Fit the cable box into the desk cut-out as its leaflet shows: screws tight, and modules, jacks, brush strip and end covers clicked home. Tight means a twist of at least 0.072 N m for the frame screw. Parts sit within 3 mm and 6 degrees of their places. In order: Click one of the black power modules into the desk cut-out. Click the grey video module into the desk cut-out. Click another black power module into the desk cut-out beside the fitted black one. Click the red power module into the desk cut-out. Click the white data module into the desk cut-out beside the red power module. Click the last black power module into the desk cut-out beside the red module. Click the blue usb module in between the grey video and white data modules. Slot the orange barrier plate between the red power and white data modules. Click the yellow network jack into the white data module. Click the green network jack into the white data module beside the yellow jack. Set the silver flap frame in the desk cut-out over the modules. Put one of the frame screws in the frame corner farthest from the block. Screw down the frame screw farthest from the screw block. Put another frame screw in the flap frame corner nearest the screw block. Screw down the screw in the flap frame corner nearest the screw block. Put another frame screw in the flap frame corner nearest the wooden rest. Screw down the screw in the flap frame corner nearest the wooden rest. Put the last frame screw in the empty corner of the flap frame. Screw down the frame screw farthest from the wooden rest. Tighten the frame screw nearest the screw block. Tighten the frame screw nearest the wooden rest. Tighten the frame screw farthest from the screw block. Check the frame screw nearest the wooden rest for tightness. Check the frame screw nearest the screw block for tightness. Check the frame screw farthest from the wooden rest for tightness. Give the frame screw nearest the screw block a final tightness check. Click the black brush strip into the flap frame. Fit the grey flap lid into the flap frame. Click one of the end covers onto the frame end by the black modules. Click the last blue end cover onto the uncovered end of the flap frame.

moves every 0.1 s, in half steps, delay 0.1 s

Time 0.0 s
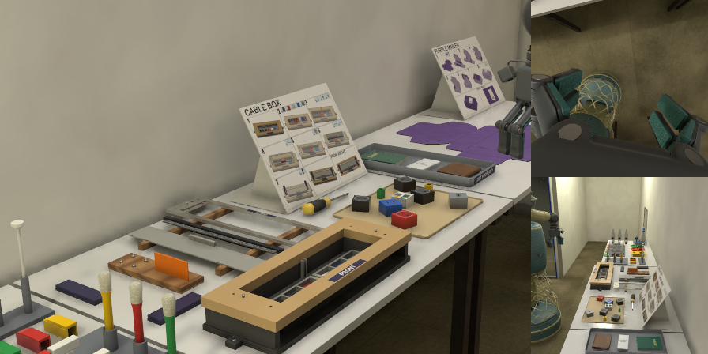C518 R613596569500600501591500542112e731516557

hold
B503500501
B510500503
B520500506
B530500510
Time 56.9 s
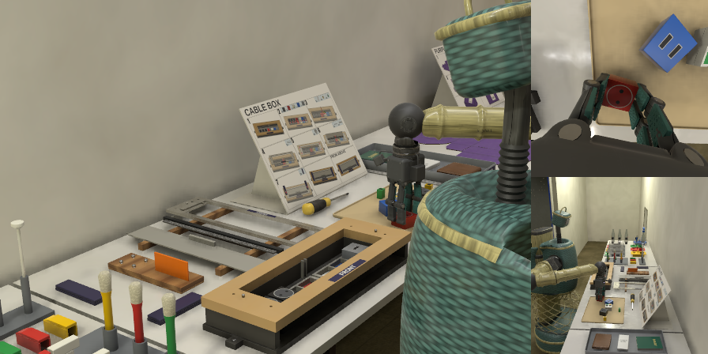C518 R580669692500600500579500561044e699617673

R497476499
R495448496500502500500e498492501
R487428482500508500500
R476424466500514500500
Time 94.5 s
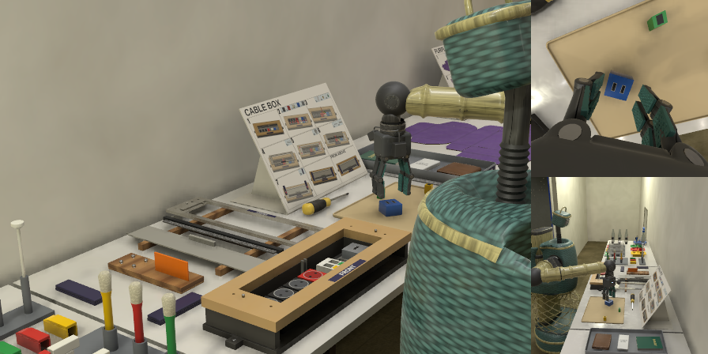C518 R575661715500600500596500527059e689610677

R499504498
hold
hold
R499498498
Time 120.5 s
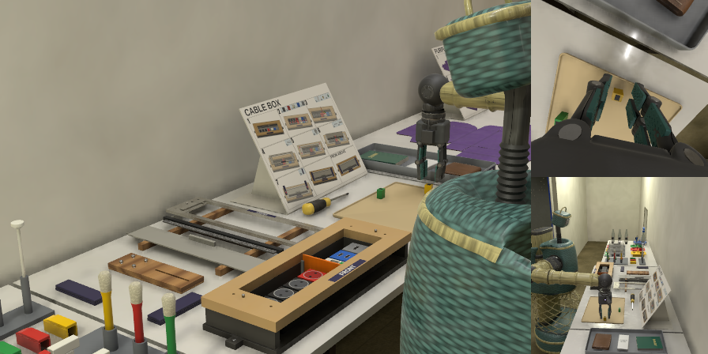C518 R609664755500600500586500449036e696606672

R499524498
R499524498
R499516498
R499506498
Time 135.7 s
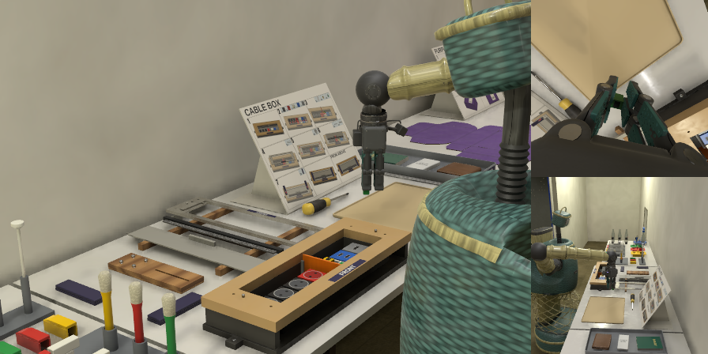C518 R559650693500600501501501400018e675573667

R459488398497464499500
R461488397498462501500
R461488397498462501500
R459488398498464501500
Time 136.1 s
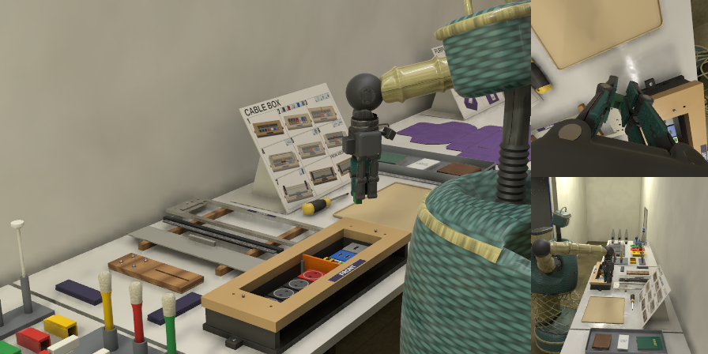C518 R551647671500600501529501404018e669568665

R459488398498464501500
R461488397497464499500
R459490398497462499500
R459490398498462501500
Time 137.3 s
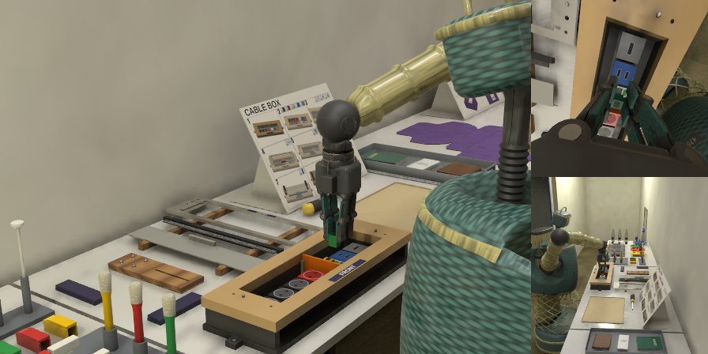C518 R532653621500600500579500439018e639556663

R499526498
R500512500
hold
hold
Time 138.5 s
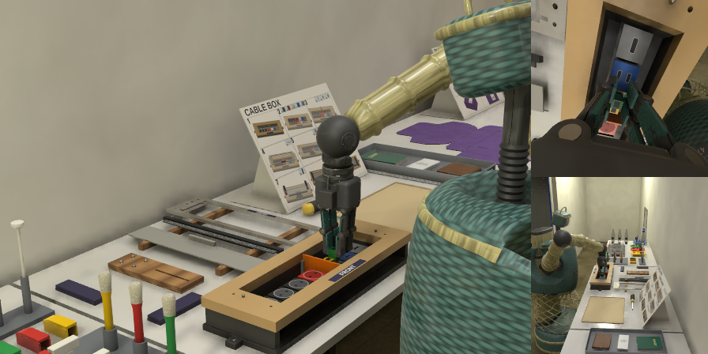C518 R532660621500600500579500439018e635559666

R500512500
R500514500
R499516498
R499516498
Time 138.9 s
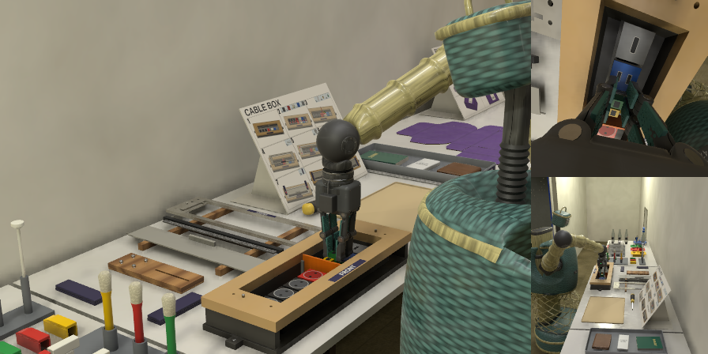C518 R532662621500600500579500439018e634559666

R499520498
R499524498
hold
hold
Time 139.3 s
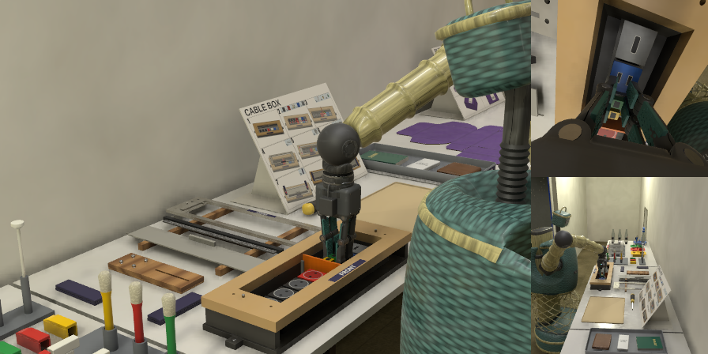C518 R532663621500600500579500439018e634560666

R499508498
R499502498
R499500498
hold
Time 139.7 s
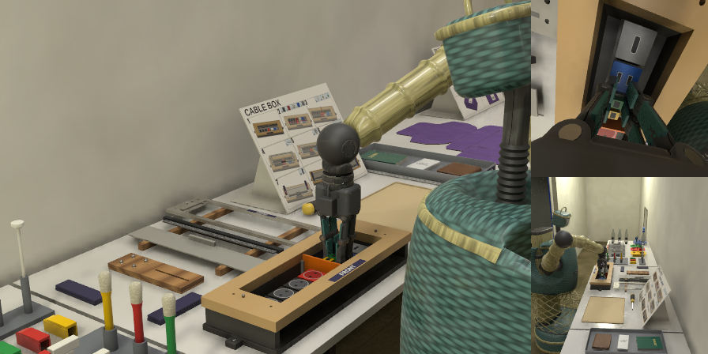C518 R532663621500600500579500439018e634560666

hold
R499498498500500500510
hold
hold
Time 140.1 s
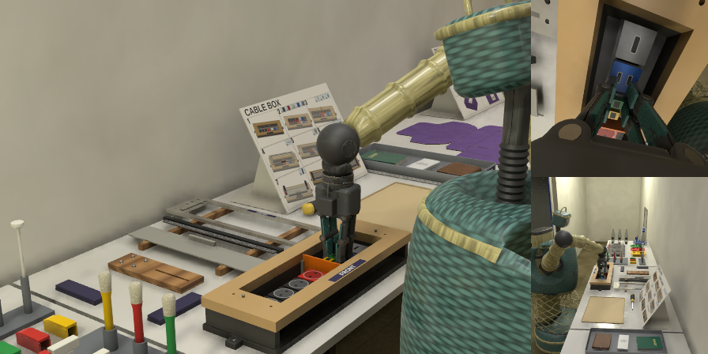C518 R532663621500600500579500439029e633559666

hold
hold
hold
hold
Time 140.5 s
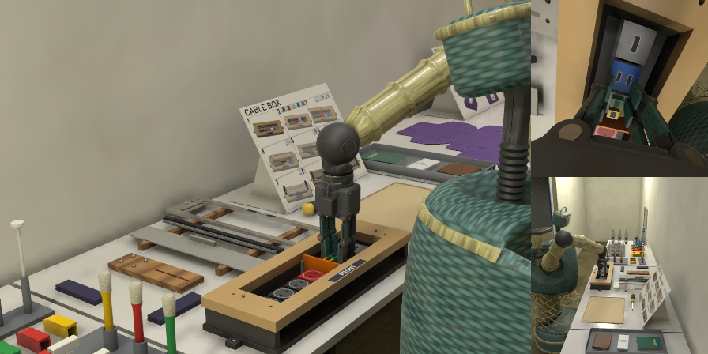C518 R532663621500600500579500439028e634559666

R498476501
R498452504500498500500
R494440513500492500500
R487444527500486500500
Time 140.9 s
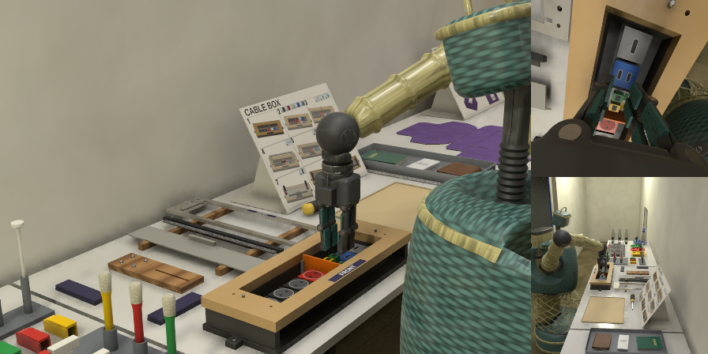C518 R531654622500600500581501441028e637558665

R478466544500478500500
R472486558500470500500
R469498567499464498500
R467500568500464500500
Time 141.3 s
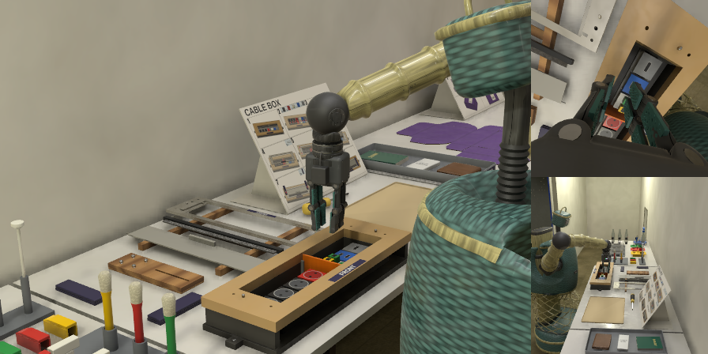C518 R527649632500600500590500457028e638561668

R467502568500464500500
R467502568500462500503
R467502568501462502500
R468500570501464502500
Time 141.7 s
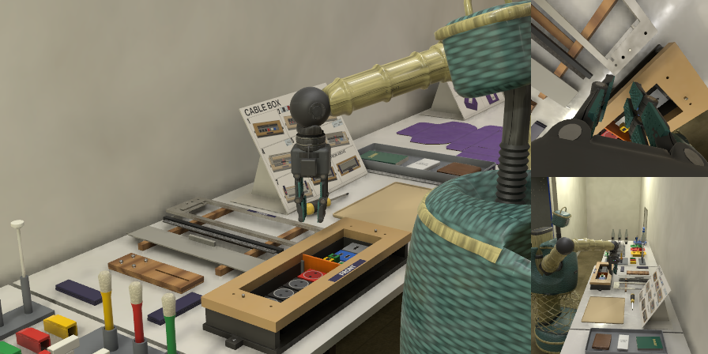C518 R519649648500600499599500484031e635569673

R467500568501464502500
R467502568503464501500
R467502568503464501500
R467500568500464500500
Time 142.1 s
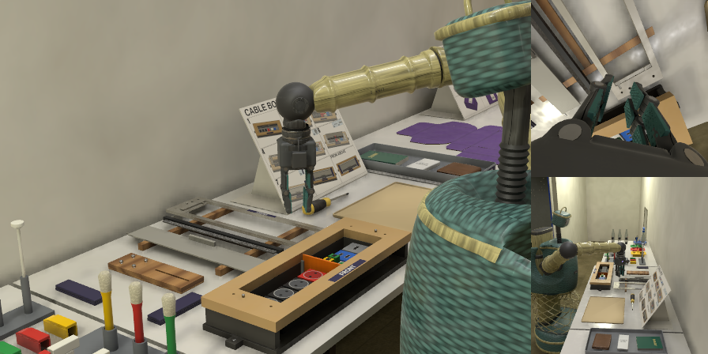C518 R511649665500600500599500516031e630578678

R467502568500462500500
R467502568501462502500
R467500568501464502500
R467500568503464501503
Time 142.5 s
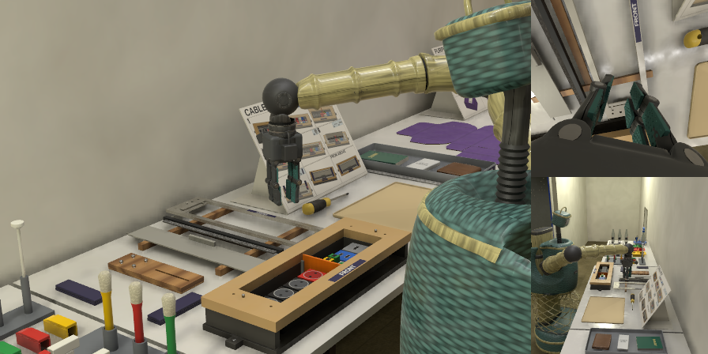C518 R504649680500600499590500543031e624584681

R469502567503464501500
R468500565501464502500
R467500564500464500500
R471502559502468499500
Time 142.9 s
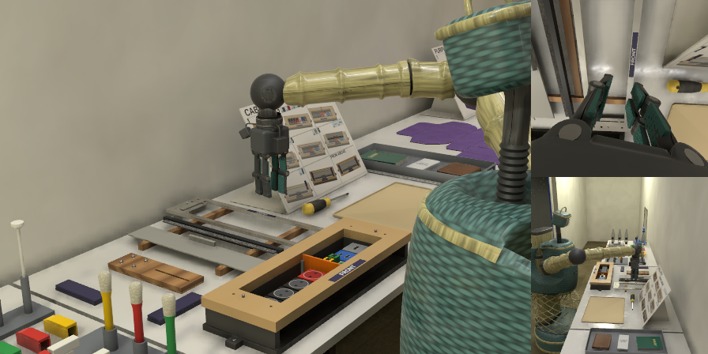C518 R497650695500600499575500566034e616589683

R474502549503474501500
R481500538501480502500
R488498526501486502500
R492498517503490501500
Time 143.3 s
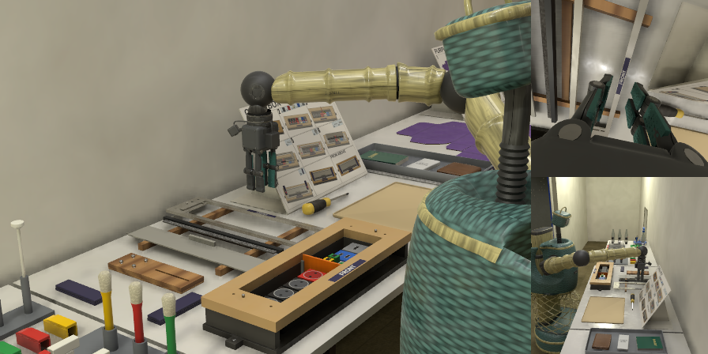C518 R493650704500600499564500577034e611592684

hold
hold
R499500498500500500500
R500500500
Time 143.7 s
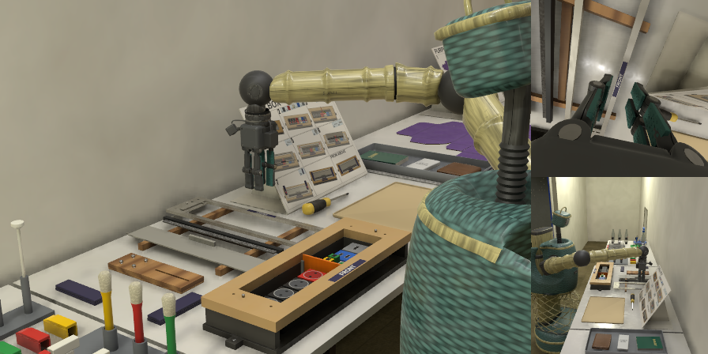C518 R492650705500600500561500579034e610592684

hold
hold
hold
R501518497
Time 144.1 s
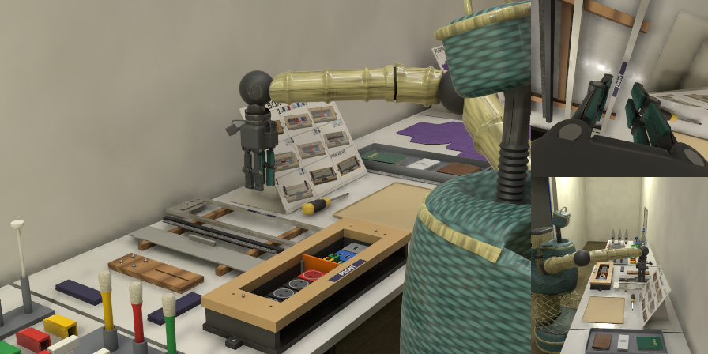C518 R492650705500600500561500579034e610592684

R501540497
R503558501500502500500
R501564502
R502558499
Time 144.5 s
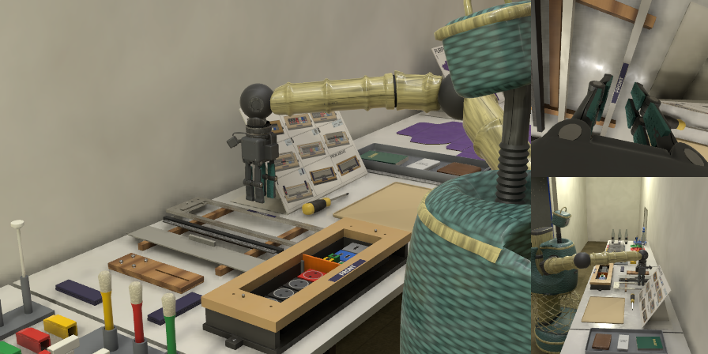C518 R492661705500600500562500578034e611597685

R501546497
R500528500
R500518500
R499510498
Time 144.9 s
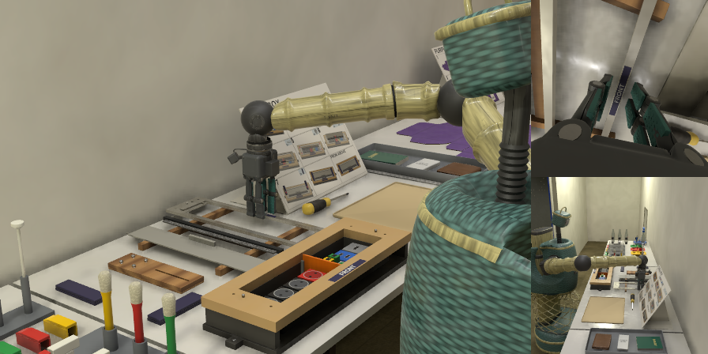C518 R492669705500600500562500578034e611600687

R499504498
hold
R502500499500500500466
hold
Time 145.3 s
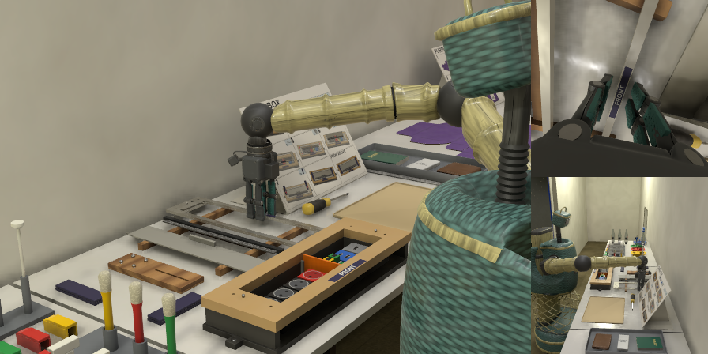C518 R492670705500600500562500578034e611600687

hold
hold
hold
hold
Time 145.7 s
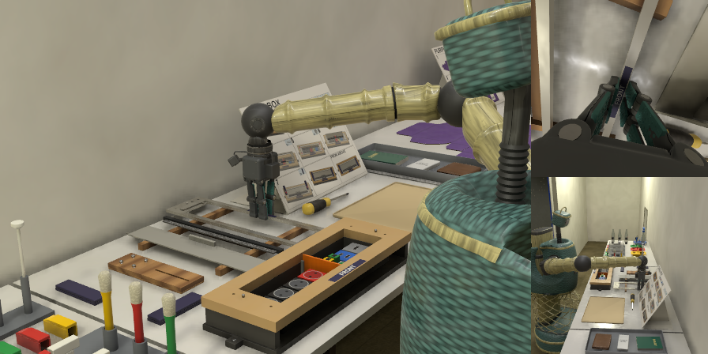C518 R492670705500600500562500578014e611600687

hold
hold
R499476498
R500448496500502500500
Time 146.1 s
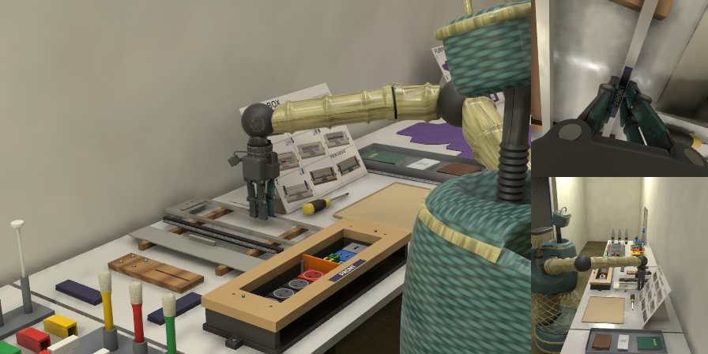C518 R492668705500600500562500578014e611600686

R503420486500506500500
R507404474498510501500
R513410454498518501500
R522428434500526500500
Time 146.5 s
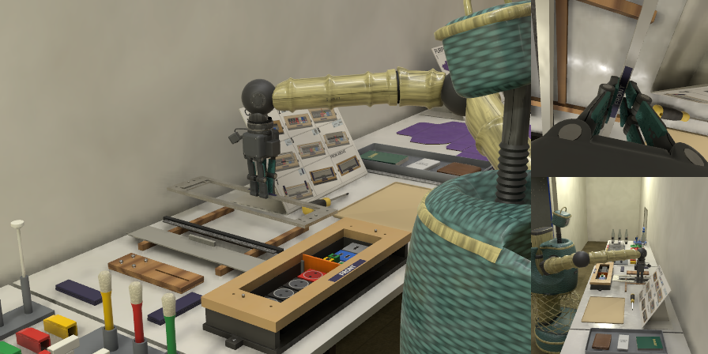C518 R494652701500600500567500574014e612593684

R527452419500532500500
R528474414498534501500
R529492411497534499500
R531502410497534499500
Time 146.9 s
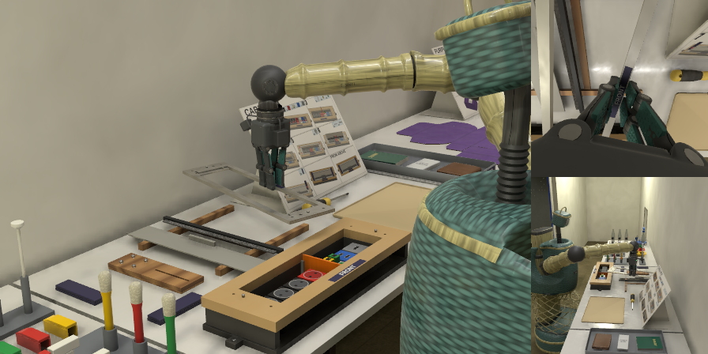C518 R500643683500600501584500555014e619584681

R531504410498534501500
R531504410498536501500
R529504408497536499500
R528504409497534499500
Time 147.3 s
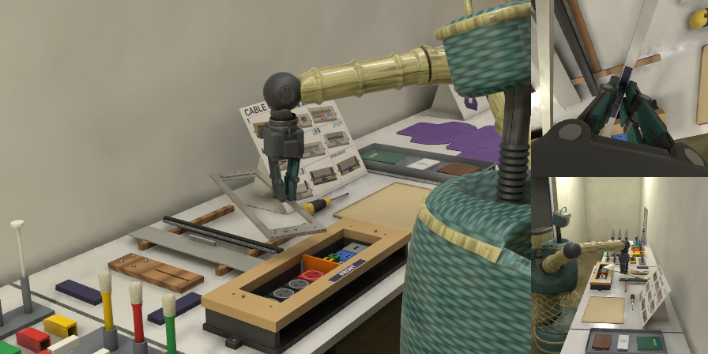C518 R507645661500600501597500526014e626576677

R531504410498534501500e515464479
R531504410500534500500
R529504408500534500500
R529506411498534501500
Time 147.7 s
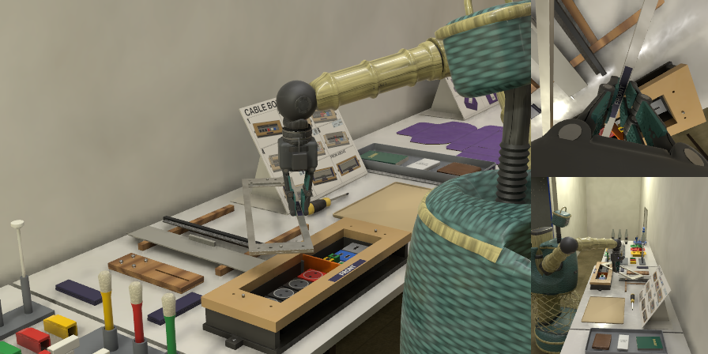C518 R514646644500600501600500502014e628569673

R531504410498536501500
R529504408498536501500
R528504409498534501500
R529504411498534501500
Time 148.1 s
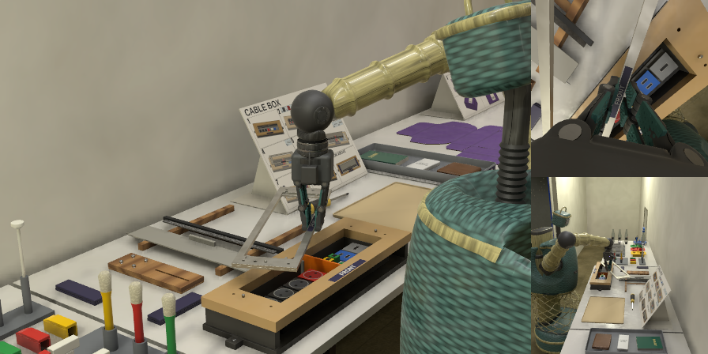C518 R520647624500600501596501474014e629561667

R530504413500534500500
R528504414500534500500
R523502424500528500500
R520504438498522501500
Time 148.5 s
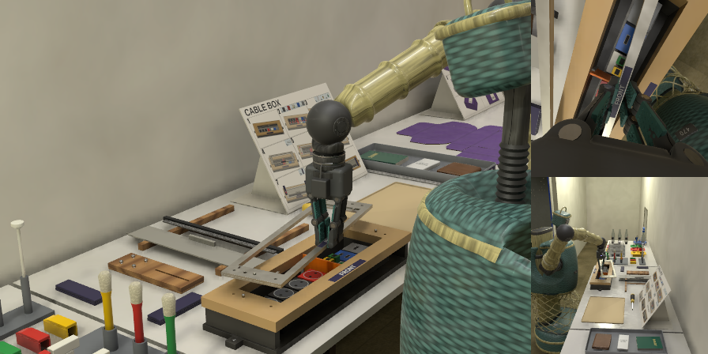C518 R527648605500600501586501449014e627551659

R514510455498516501500
R510518470500512500500
R502520485500506500500
R500518493500502500500
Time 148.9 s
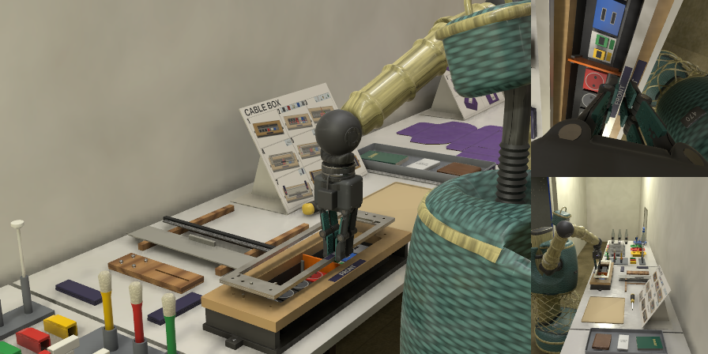C518 R530652596500600500579500439014e624546654

hold
hold
R500498500
hold
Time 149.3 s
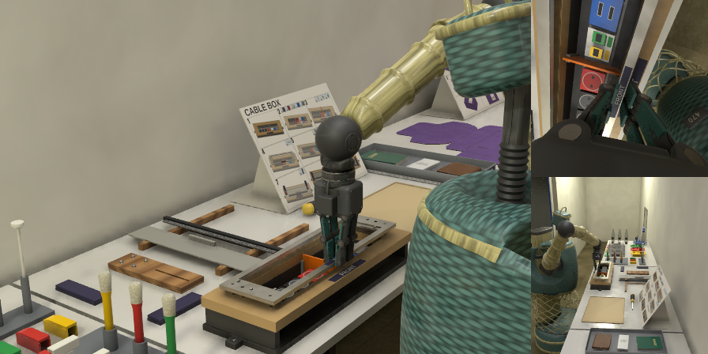C518 R530653596500600500579500439014e623546654

hold
hold
hold
R501502497501500502500e500494493
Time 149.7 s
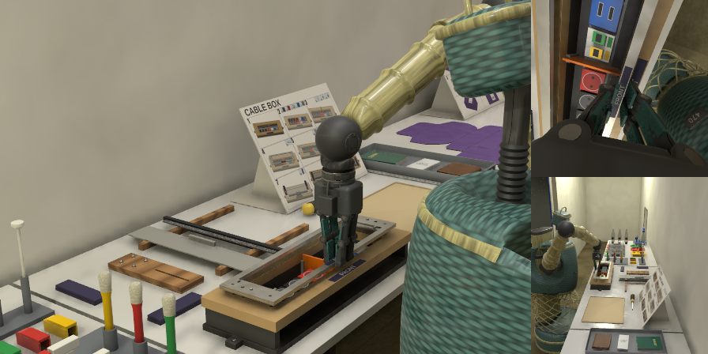C518 R530654596500600500579500439014e623546654

R501504497e497494492
R501504497e498498497
R499506498e497500499
R500506500e497500499
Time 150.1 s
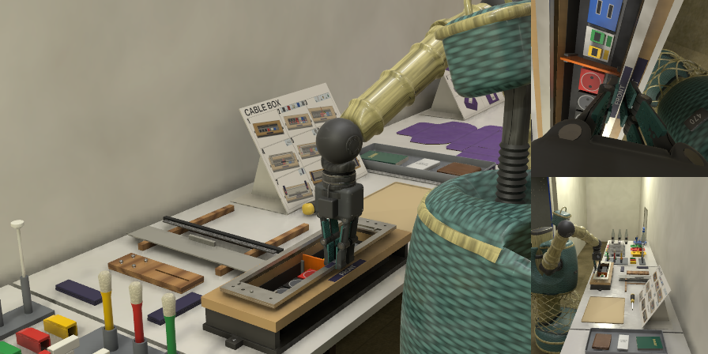C518 R530655596500600500579500439014e622546653

R500506500e497500499
R500506500e497500499
R500506500e497500499
Re499500498
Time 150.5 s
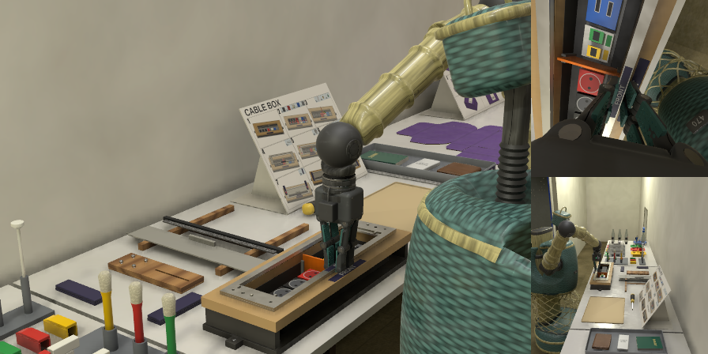C518 R530657596499600500579500439014e622546653

hold
hold
hold
R500500500502500499516
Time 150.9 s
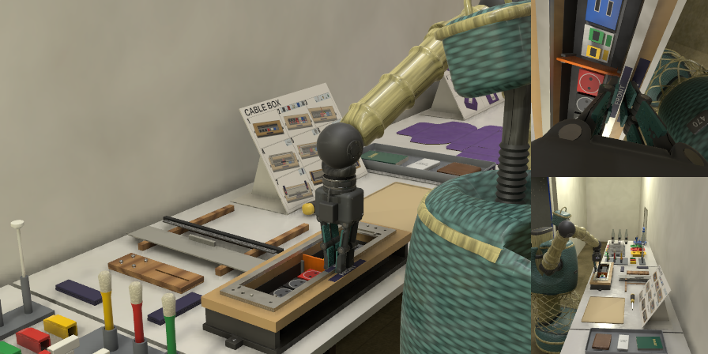C518 R530657596499600500579500439014e622546654

R500498500
hold
hold
hold
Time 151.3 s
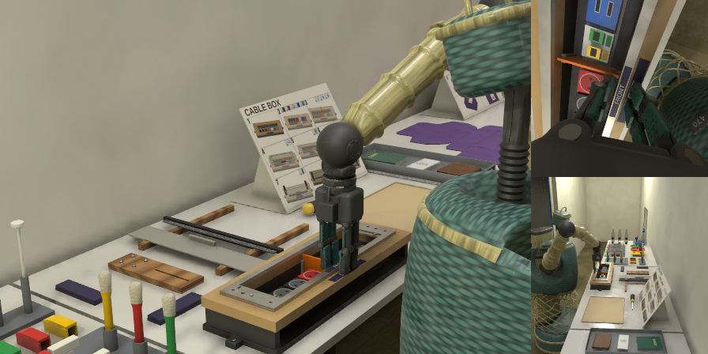C518 R530657596500600500579501439030e622546653

hold
hold
R497476499
R494452502499498498500
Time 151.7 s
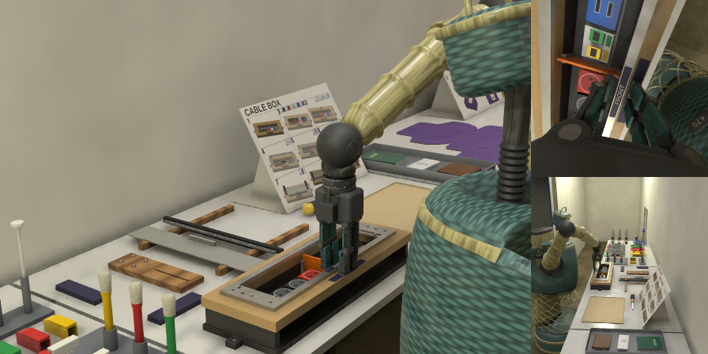C518 R530656596500600500579500439030e621546653

R477442508500490500500
R456446516500484500500
R432468524499476498500
R416494532500468500497
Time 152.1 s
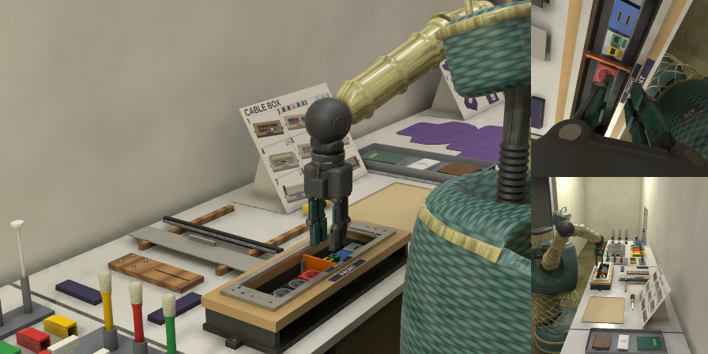C518 R521644599500600500586500449030e620547654

R406510535500464500500
R404514535500462500500e420538520
R405516536500462500500e425538516
R403518538499462503500
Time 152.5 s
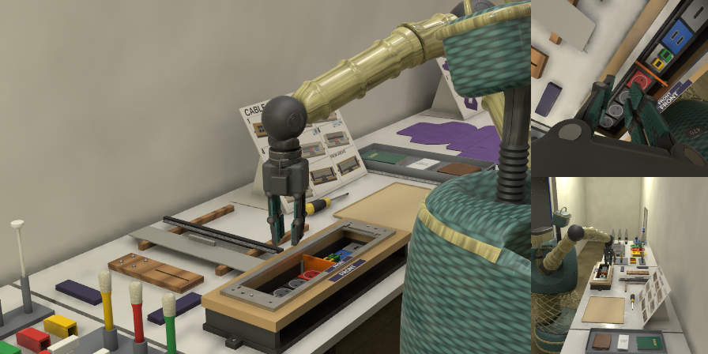C518 R500646607501600500597499475027e603556659

R405518536501464502500
R404518535501464502500
R404518535501462502497
R403518538501462502500
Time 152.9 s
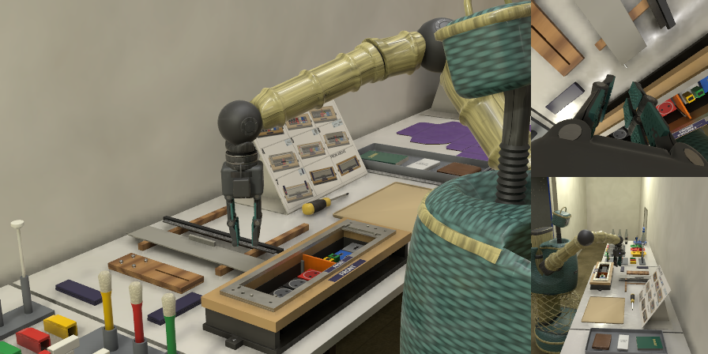C518 R482649613501600500600499499027e590564661

R405518536501464502500
R404516535501464502500
R404516535499462503500e430544490
R405518536499462503500
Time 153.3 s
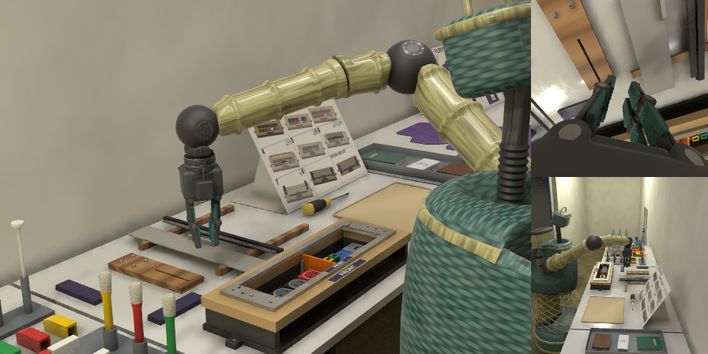C518 R458653622501600499595499531024e570577661

R405518536501464502500
R402518536501464502497
R402518536502462503500
R404516535502462503500
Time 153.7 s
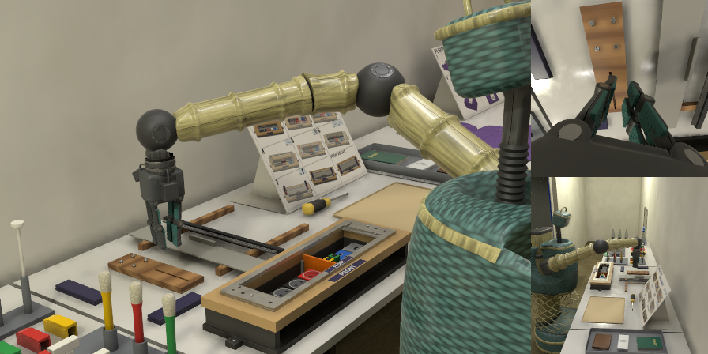C518 R437657631501600499583500556021e554589656

R407516533501466502500
R413516531501468502500
R429514526502472503500
R446510520502478503500
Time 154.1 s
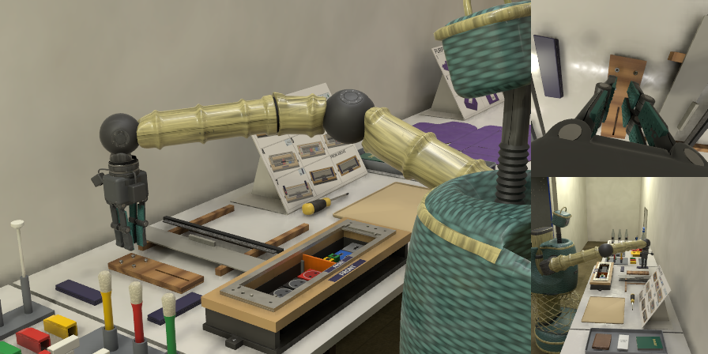C518 R418660637501600499567500574021e538600646

R464506514503486501500
R477504508503492501500
R489504502
R497500502501498502500
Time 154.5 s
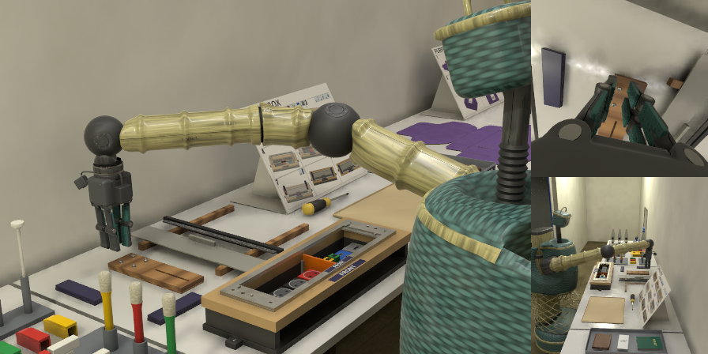C518 R413661639501600500561500579021e533604642

R500500500
hold
hold
hold
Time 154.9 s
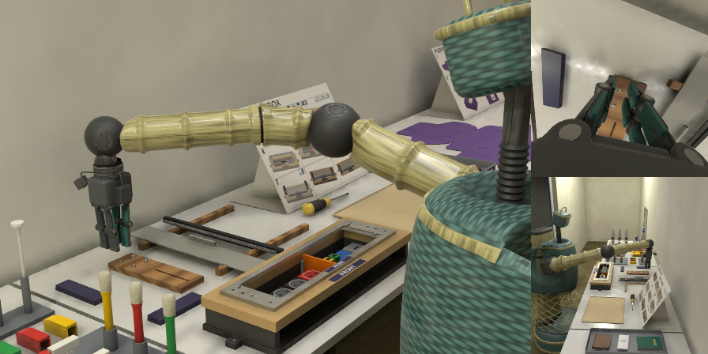C518 R413661639500600500561500580021e533604642

R500516500
R501530502
R501536502
R501532502
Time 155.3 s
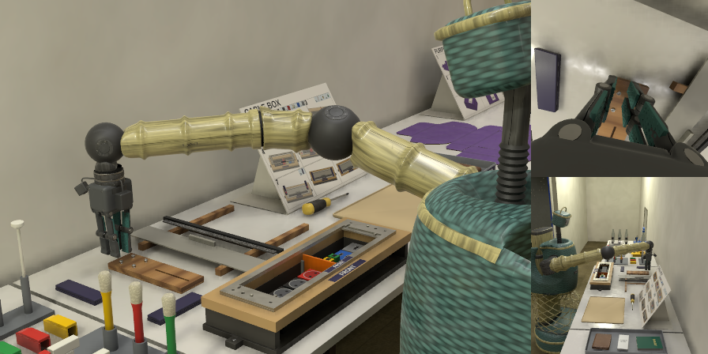C518 R413666639500600500561500580021e533606643

R501524502
R500516500
R500508500
hold
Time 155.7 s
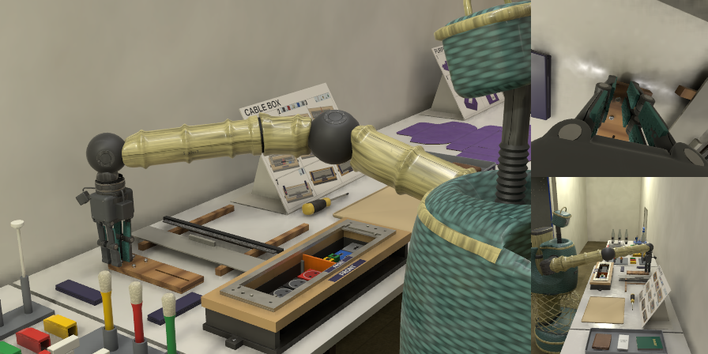C518 R413670640500600500561500579021e533608644

R500502500500500500479
hold
hold
hold
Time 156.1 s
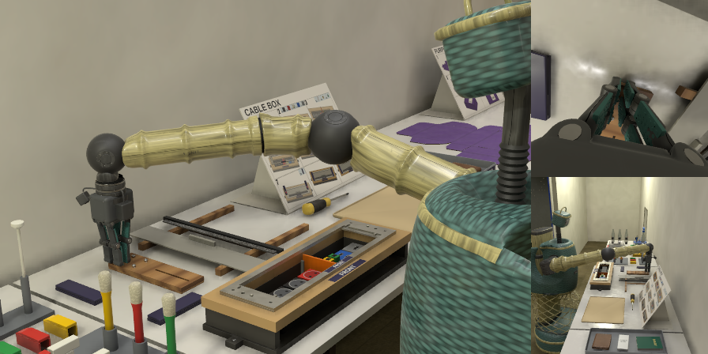C518 R413670640500600500561500579008e533608644

hold
hold
hold
hold
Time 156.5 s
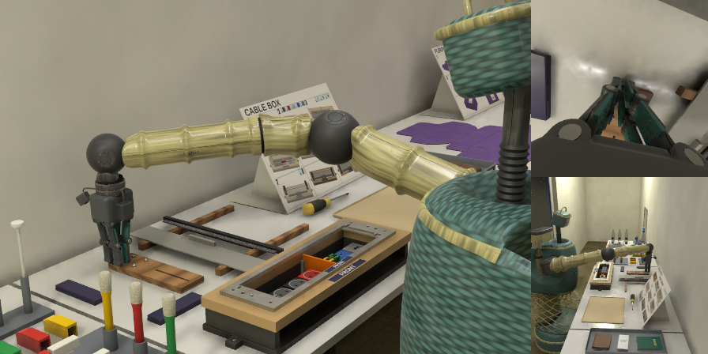C518 R413670640500600500561500579008e533608644

R502476499
R504452500e505470492
R516432499
R532430501500498500500
